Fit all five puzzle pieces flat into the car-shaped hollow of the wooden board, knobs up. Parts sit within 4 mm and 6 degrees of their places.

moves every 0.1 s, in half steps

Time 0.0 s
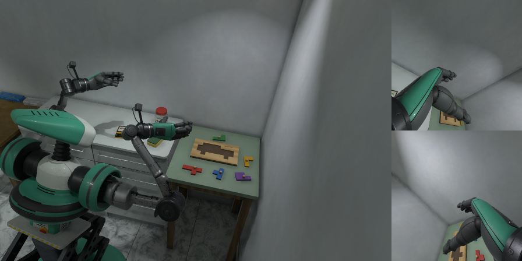C537 R496671489545523586589492456096t515488623i521606624m504606625r487607622l472604602e496722419 L423654544600504499499495400096t515512623i521394624m504394625r487393622l472396602e335719552

hold
R500496498 L500494498
R499486494e497486490 L497484494e513496494
R499474492502500500500e497474488 L497472492502500500500e519492488
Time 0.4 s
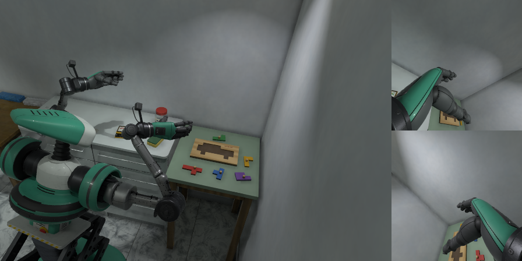C537 R496669489545523586589492456096t515488623i521606624m504606625r487607622l472604602e496721418 L423652543600504499499495400096t515512623i521394624m504394625r487393622l472396602e336718551

R497464492e496462486 L497462492e516484482
R497456494e494454487 L497456492e512474479
R498448496e492442481 L498450496e511468477
R498442498e489432475 L500444498500500500500e513462476
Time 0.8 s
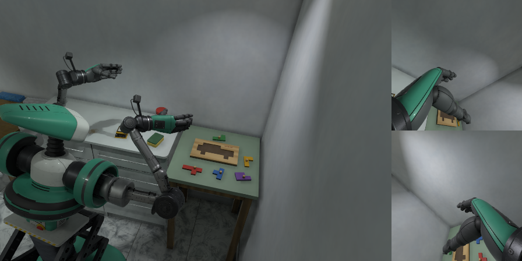C537 R495659488545522587589492456096t515488623i521606624m504606625r487607622l472604602e494711414 L422642542600504499499496400096t515512623i521394624m504394625r487393622l472396602e339713547

R500446500500500500500e491434475 L500444500e509462477
R500454500e494446483 L500452500e504464479
R500462500e494454487 L500462500e498470482
R498464502e494456487 L500464500e498472482
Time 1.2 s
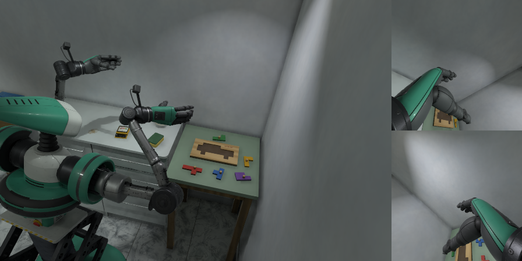C537 R495649488545522587589492456096t515488623i521606624m504606625r487607622l472604602e493698410 L422632542600504499499496400096t515512623i521394624m504394625r487393622l472396602e340705542

R498460500e494450485 L500462502e500470480
R500456498e494444483 L500456500e502464480
R500454498e492442479 L500454500e502464480
R500454500e492440479 L500454500e502464480
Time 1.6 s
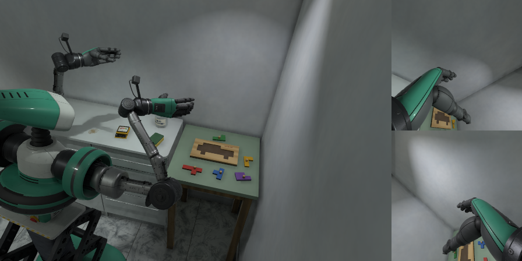C537 R495640488545522587589492456096t515488623i521606624m504606625r487607622l472604602e491687406 L422623542600504499499496400096t515512623i521394624m504394625r487393622l472396602e341697538

R500456502e492438479 L500456502e502462480
R498456502e492438481 L500458502e502464480
R498456502e492438481 L500458502e502464482
R500458502e490438479 L500458502e502464482
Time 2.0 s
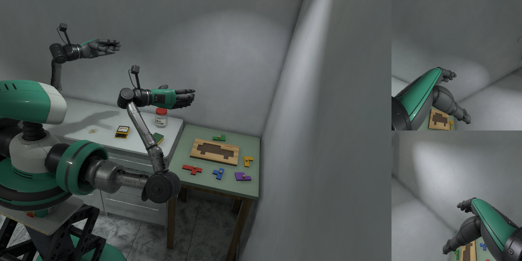C537 R495631488545522587589492456096t515488623i521606624m504606625r487607622l472604602e489674401 L423614542600504499499496400096t515512623i521394624m504394625r487393622l472396602e341689534

R500456502e489436477 L500458502e504464481
R500454500e487432477 L500456502e506462481
R500458502498500500500e488434479 L500458500e506464481
R500460502e488436479 L500460502e506466481
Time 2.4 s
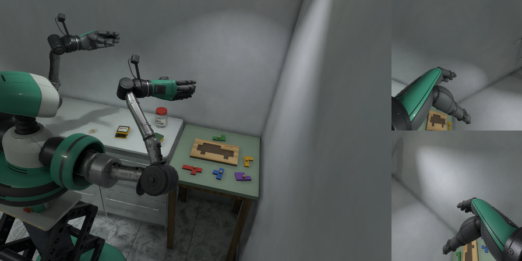C537 R496622489545523586589492456096t515488623i521606624m504606625r487607622l472604602e487660397 L423605542600504499499496400096t515512623i521394624m504394625r487393622l472396602e342682530

R500460502e488436479 L500460504e508466481
R500460502e488436479 L502462504498500500500e510468481
R500466502e490442483 L502468502e510472481
R500476502e492454487 L500476502e510482481
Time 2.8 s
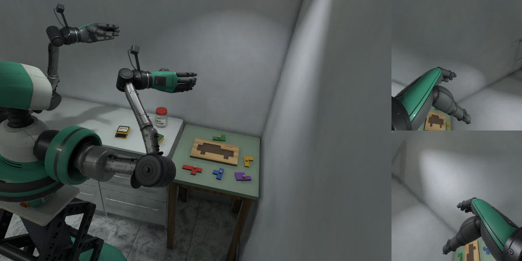C537 R496615489545523586589492455096t515488623i521606624m504606625r487607622l472604602e484647392 L423598543600504498499495400096t515512623i521394624m504394625r487393622l472396602e344675526

R500486502e493468489 L500488502e512494485
Re493482493 L500498504e513502490
R500500502
hold
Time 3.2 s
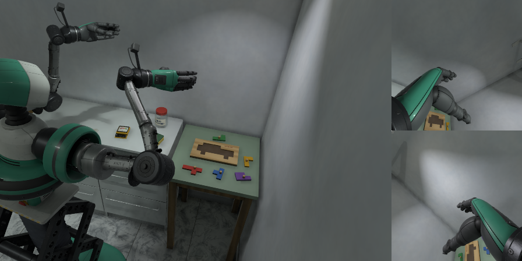C537 R496614490545523586589492455096t515488623i521606624m504606625r487607622l472604602e483642391 L423597544600504499499495400096t515512623i521394624m504394625r487393622l472396602e346675524

hold
R498496498
B500500499
B502499495
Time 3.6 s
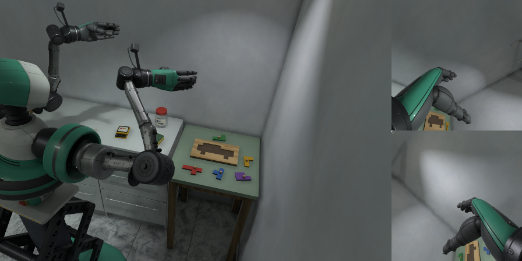C537 R496614489545523586589492455096t515488623i521606624m504606625r487607622l472604602e483642391 L423597543600504498499495400096t515512623i521394624m504394625r487393622l472396602e346675524

B504499487
B507498479
B510497472
B512496465
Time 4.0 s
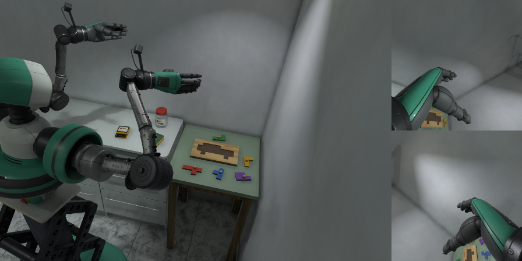C537 R501614483551523583586492449096t515488623i521606624m504606625r487607622l472604602e482642386 L432597542600504492492495400096t515512623i521394624m504394625r487393622l472396602e353675527

B514496457
B517495450
B519493444
B520492439
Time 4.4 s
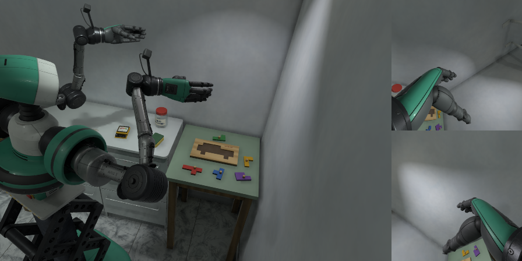C537 R512613468563523575577492437096t515488623i521606624m504606625r487607622l472604602e479642376 L453597536597504477477495403096t515512623i521394624m504394625r487393622l472396602e371675533

B522492433
B524492428
B526491424
L500498500 B527491420
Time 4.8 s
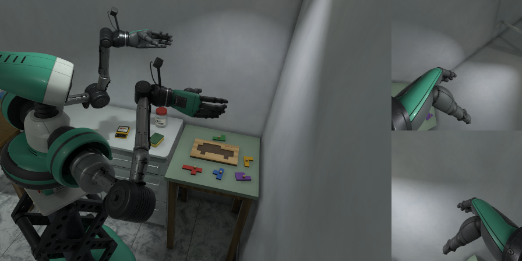C537 R524613443577523560562492422096t515488623i521606624m504606625r487607622l472604602e472642361 L480597523590504457457495410096t515512623i521394624m504394625r487393622l472396602e398675537

B527490417
B528490415
B529489414
B529489413
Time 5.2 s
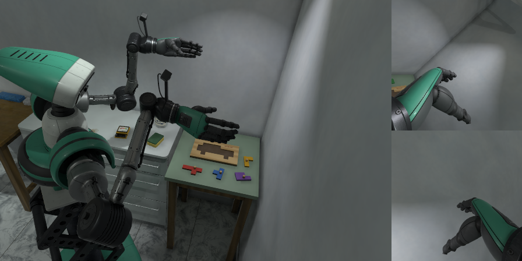C537 R530614413589523539541492409096t515488623i521606624m504606625r487607622l472604602e460642346 L508597501577504436436495423096t515512623i521394624m504394625r487393622l472396602e432675535

B529489413
B529490414
B528490415
B527490417
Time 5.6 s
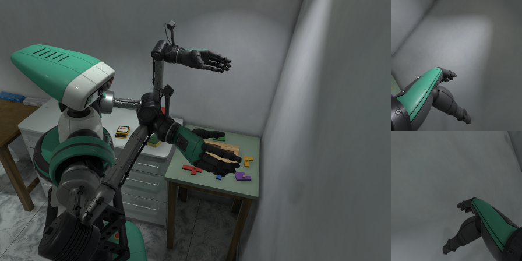C537 R529614381596523515518492402096t515488623i521606624m504606625r487607622l472604602e444642334 L530597472558504419419495441096t515512623i521394624m504394625r487393622l472396602e464675524

B526490420
B526491423
B524492427
B523492432
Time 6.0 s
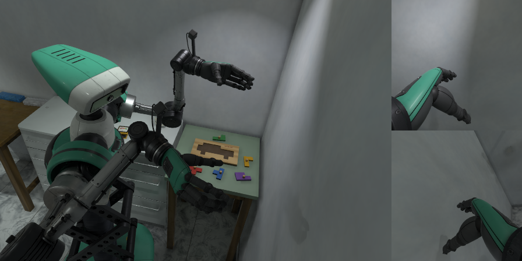C537 R522614354597523494496492400096t515488623i521606624m504606625r487607622l472604602e428642326 L542597443539504408408495460096t515512623i521394624m504394625r487393622l472396602e490675507

B521492438
B519494443
B517495449
B515495456
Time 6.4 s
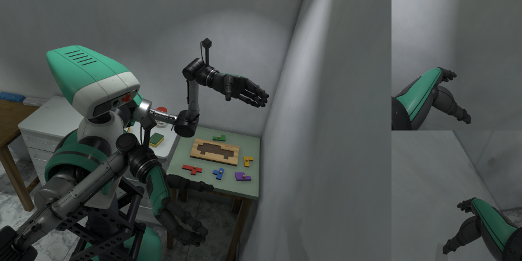C537 R512614336595523479480492402096t515488623i521606624m504606625r487607622l472604602e415642324 L546597420524504403403495476096t515512623i521394624m504394625r487393622l472396602e506675492

B512496464
B509497471
B508498478
B505498486
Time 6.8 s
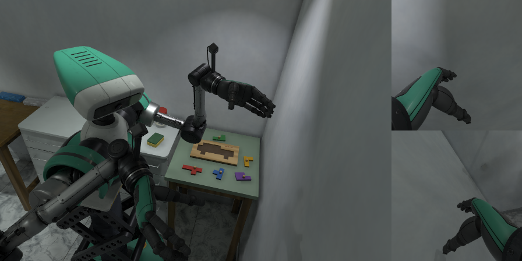C537 R507614328593523471472492404096t515488623i521606624m504606625r487607622l472604602e408642323 L547597409516504401402495483096t515512623i521394624m504394625r487393622l472396602e514675482

hold
hold
hold
hold
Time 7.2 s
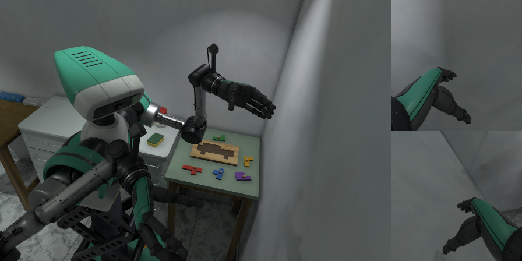C537 R506613327593523471472492404096t515488623i521606624m504606625r487607622l472604602e407642323 L547597408516504401401495484096t515512623i521394624m504394625r487393622l472396602e515675481

hold
hold
hold
hold
hold
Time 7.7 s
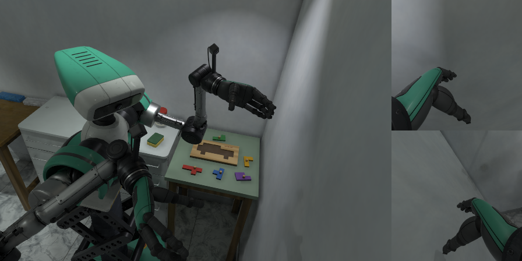C537 R506614327593523471472492404096t515488623i521606624m504606625r487607622l472604602e407642323 L547597408516504401401495484096t515512623i521394624m504394625r487393622l472396602e514675481

hold
Li498500500m500512501r500507501l500501500
Li496500500m500543488r500533498l502518507
Li495500500m501558464r502561474l505549500
Lm502544455r502555453l507562474
